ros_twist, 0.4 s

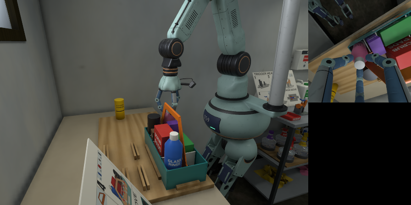R 357 86 180, 0 0 -100, 87 49 0, 35, tips 0 -26 146, 22 13 147, -22 13 146. Base. Camera 616 726 455, -27 -90 -33, -96 29 0

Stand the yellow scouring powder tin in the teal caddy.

twist: {linear: {x: 0.000, y: 0.000, z: 0.047}, angular: {x: 0.00, y: 0.00, z: 0.00}}
gripper: {position: 0.035}
thumb: {thumb_x: 0.000, thumb_y: 0.000, thumb_z: 0.000}
index: {index_x: 0.000, index_y: 0.000, index_z: 0.000}
middle: {middle_x: 0.000, middle_y: 0.000, middle_z: 0.000}
cmd_vel: {linear: {x: 0.000, y: 0.000}, angular: {z: 0.000}}
